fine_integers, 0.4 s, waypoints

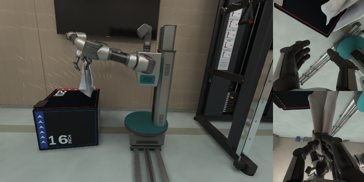R 595 -97 772, 1 70 -72, -99 -11 -12, 0, tips 0 -7 146, 23 -1 145, 0 11 149, -23 0 145. L 575 82 756, 1 0 -100, -83 -56 -1, 48, tips 0 34 145, 23 -32 147, 0 -32 146, -23 -32 147. Base. Camera 203 1261 944, -7 -95 -29, -100 5 6
59494,-9681,77179,-18807,16056,6453,15,0,-671,14550,2303,-117,14457,0,1114,14855,-2303,1,14489,57535,8209,75574,-27746,14661,-108,4773,0,3362,14536,2303,-3172,14683,0,-3180,14646,-2303,-3171,14704,0,0,0

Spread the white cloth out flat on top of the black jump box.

58491,-10236,78666,-23268,13424,5620,0,0,505,13906,2303,-164,14441,0,-51,14413,-2303,-145,14467,57052,12740,76034,-29684,11681,-569,4782,0,3382,14530,2303,-3185,14677,0,-3184,14732,-2303,-3183,14697,5,-3,-2
